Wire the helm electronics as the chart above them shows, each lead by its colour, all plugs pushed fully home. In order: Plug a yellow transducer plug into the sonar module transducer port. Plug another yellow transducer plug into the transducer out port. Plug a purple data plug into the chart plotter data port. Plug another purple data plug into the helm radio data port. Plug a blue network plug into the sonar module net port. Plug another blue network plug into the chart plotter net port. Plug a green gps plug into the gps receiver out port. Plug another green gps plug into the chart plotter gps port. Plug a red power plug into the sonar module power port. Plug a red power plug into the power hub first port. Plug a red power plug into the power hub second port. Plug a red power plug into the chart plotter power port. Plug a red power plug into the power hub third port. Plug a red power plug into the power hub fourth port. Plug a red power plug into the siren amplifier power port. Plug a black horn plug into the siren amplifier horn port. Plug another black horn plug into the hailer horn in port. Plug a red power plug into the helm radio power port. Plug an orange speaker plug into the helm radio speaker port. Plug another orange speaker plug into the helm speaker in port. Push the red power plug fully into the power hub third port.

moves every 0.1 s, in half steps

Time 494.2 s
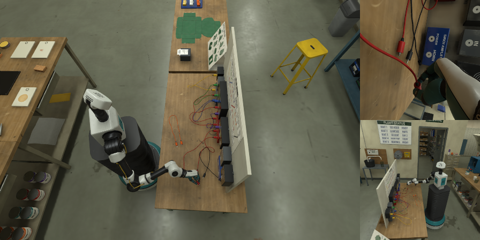C562 R516870316547564439577504564002t515535624i516560625m507545563r490542557l478541551e400854312

R537428581498428507500
R541448583499428506500
R543468583501428502500
R549492584504430499500
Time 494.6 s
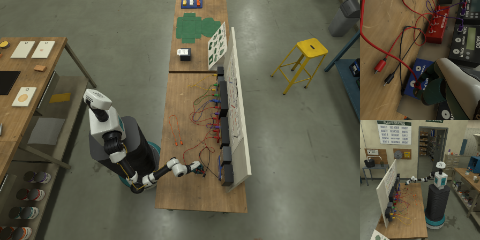C562 R525862333569565467537507592002t515535624i516560625m507545563r490542556l478541551e409847308

R552512584509430495500
R550522578511438494500
R538520560509452495500
R521514539507470497500
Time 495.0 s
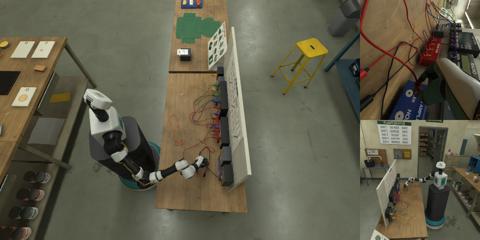C562 R534866347577563496503502600002t515535624i516560625m507545563r490542556l478541551e421847316

R508504519
R499498506502496499500
hold
hold
